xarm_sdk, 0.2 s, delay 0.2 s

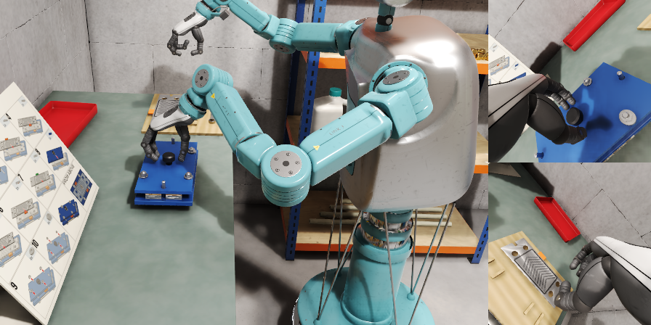R 637 -273 178, 0 0 -100, 96 27 0, 15, tips 17 26 106, 17 68 108, 6 44 74. L 601 185 77, 0 0 -100, -100 -1 0, 45, tips 15 -17 124, 24 -76 125, 7 -77 125. Base. Camera 377 1194 635, 4 -87 -49, -100 -7 5
right.set_servo_cartesian([637.1, -273.2, 177.6, 179.9, 0.2, 105.6])
right.set_gripper_position(134)
right.move_thumb(17.1, 25.8, 106.3)
right.move_index(17.2, 68.1, 107.7)
right.move_middle(6.2, 43.8, 74.5)
left.set_servo_cartesian([600.8, 185.4, 77.4, 180.0, 0.0, -89.4])
left.set_gripper_position(399)
left.move_thumb(14.8, -16.6, 124.4)
left.move_index(23.8, -76.5, 125.5)
left.move_middle(6.6, -76.8, 125.0)
base.move(0.0, 0.0, 0.0)

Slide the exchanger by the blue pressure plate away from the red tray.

right.set_servo_cartesian([637.0, -273.1, 177.4, 179.9, 0.2, 105.6])
right.move_thumb(17.0, 26.1, 106.0)
right.move_index(17.1, 68.1, 107.7)
right.move_middle(6.2, 43.7, 74.0)
left.set_servo_cartesian([600.7, 185.5, 77.3, 180.0, 0.0, -89.4])
left.set_gripper_position(315)
left.move_thumb(14.8, -21.7, 124.4)
left.move_index(23.8, -71.3, 125.5)
left.move_middle(6.6, -71.8, 125.0)
base.move(0.0, -0.2, 0.0)
